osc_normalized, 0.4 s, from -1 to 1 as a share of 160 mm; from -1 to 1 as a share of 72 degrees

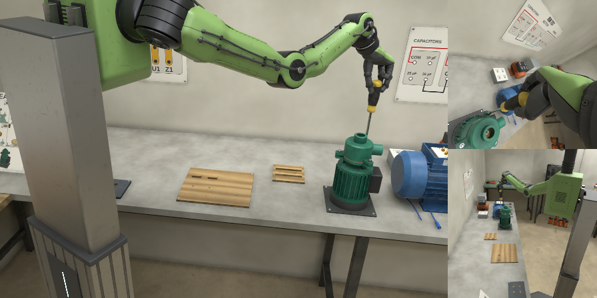R 696 -448 383, -7 -17 -98, 92 -39 0, 23, tips 15 26 124, 23 65 125, 6 64 125, -10 43 56. Base. Camera -530 -760 767, 72 52 -46, 60 -80 2

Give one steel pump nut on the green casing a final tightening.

[-0.007, -0.009, -0.001, 0.128, -0.078, -0.228, 0.82, 0.000, 0.000, 0.000, 0.000, 0.000, 0.000, 0.000, 0.000, 0.000, 0.000, 0.000, 0.000, 0.000, 0.000, 0.000]
